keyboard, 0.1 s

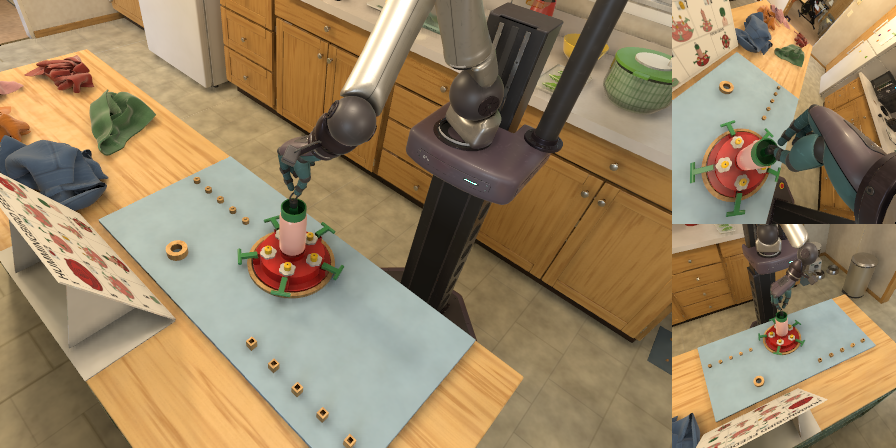R -30 596 692, 0 100 0, -69 0 72, 0, tips 15 37 124, 16 56 125, 6 44 75, -10 40 66, -21 39 60. Base. Camera 843, 6 71 71, 100 -9 0

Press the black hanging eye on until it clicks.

> f2
